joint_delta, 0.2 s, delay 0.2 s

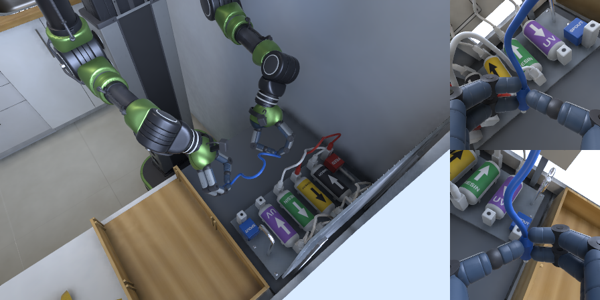R joints 1 -14 109 37 -76 41, 508 -154 170, 72 3 -69, 36 -87 34, 5, tips 0 -10 126, 12 12 130, -12 12 131. L joints -16 -4 98 35 -77 32, 527 14 154, 69 -29 -67, -66 -62 -42, 5, tips 0 9 126, 12 -12 131, -12 -13 131. Torso joints 786. Base. Camera 744 -357 808, -42 36 -83, 69 72 -4

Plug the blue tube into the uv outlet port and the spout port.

R517437461710801374495t500514491i500486492m500484490 L400510352743858371495t500485491i500513492m500516490 B500500500
